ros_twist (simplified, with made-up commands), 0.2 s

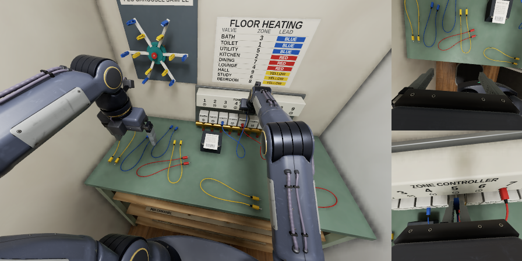R 763 -143 224, 61 1 -79, 1 -100 -1, 12. L 344 262 364, 15 0 -99, 0 -100 0, 110. Base. Camera 54 15 709, 72 13 -69, 18 -98 0

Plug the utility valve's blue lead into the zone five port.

right_twist: {linear: {x: 0.038, y: 0.000, z: -0.003}, angular: {x: 0.00, y: 0.00, z: 0.00}}
right_gripper: {position: 0.000}
left_twist: {linear: {x: 0.000, y: 0.000, z: 0.000}, angular: {x: 0.00, y: 0.00, z: 0.00}}
left_gripper: {position: 0.110}
cmd_vel: {linear: {x: 0.000, y: 0.000}, angular: {z: 0.00}}
